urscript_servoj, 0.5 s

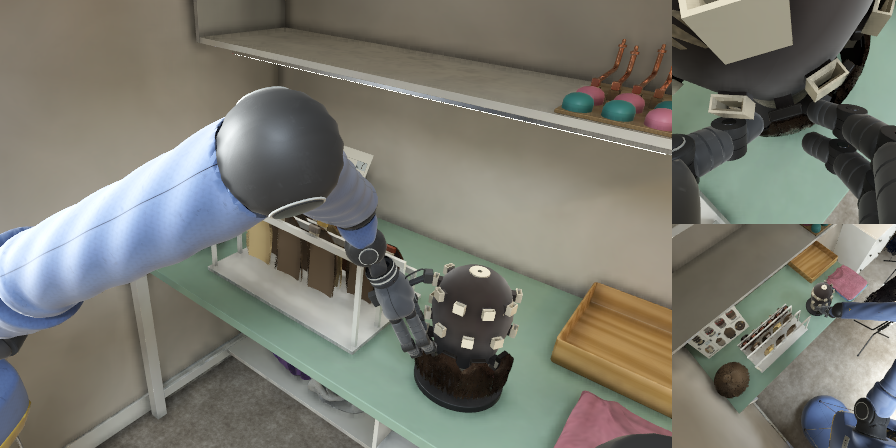R joints 22 129 -49 119 -51 -11 -81, 389 -905 140, 16 -50 -85, -99 -10 -13, 34, tips 0 -29 176, 15 29 178, -15 27 178. Torso joints 508. Base. Camera -482 -799 850, 88 9 -47, 12 -99 5
servoj([0.3768, 2.2470, -0.8512, 2.0855, -0.8950, -0.1903, -1.4090])
rq_move(197)
set_thumb([0.000, -0.029, 0.176])
set_index([0.015, 0.029, 0.178])
set_middle([-0.015, 0.027, 0.178])
set_torso([0.508])
set_base([0.000, 0.000, 0.0000])

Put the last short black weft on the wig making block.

servoj([0.3934, 2.2954, -0.8276, 2.1430, -0.9206, -0.1670, -1.3732])
set_base([0.000, 0.000, 0.0001])
